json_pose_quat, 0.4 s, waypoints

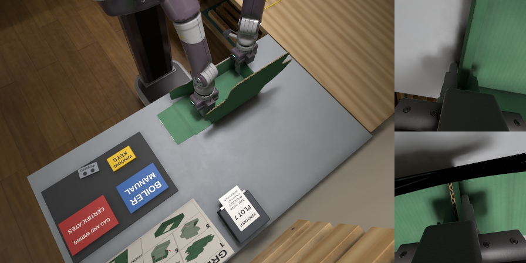R 507 -88 836, 9 0 -100, -1 -100 0, 7. L 439 152 850, 8 4 -100, 0 -100 -4, 14. Base. Camera 777 -339 1607, -26 22 -94, 58 81 3
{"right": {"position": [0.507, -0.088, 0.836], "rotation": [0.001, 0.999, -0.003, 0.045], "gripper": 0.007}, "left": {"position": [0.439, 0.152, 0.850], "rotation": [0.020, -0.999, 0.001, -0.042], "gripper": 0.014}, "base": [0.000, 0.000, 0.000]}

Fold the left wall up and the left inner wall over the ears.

{"right": {"position": [0.507, -0.087, 0.838], "rotation": [0.001, 0.999, 0.004, 0.048], "gripper": 0.040}, "left": {"position": [0.440, 0.152, 0.844], "rotation": [0.034, -0.999, 0.002, -0.037], "gripper": 0.009}}
